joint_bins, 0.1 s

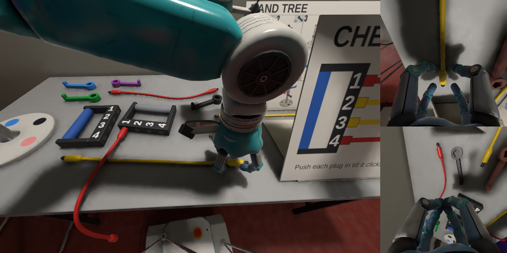R joints 91 41 -94 101 72 -58 -53, 508 -84 170, 35 15 -93, -73 67 -17, 1, tips 0 -7 122, 8 0 122, 0 7 122, -8 0 122. L joints 75 -1 -90 85 69 -69 -40, 281 -124 31, -1 -14 -99, 81 58 -9, 46, tips 0 30 123, 30 0 123, 0 -29 123, -30 0 123. Torso joints 443. Base. Head -8 48. Camera 155 -11 294, 66 -9 -74, -14 -99 0

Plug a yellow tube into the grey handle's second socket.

128 128 128 128 128 128 128 0 128 128 128 128 128 128 128 128 128 128 128 128 127 127 127 125 127 129 127 92 128 128 128 128 128 128 128 128 128 128 128 128 128 128 128 128 128 128
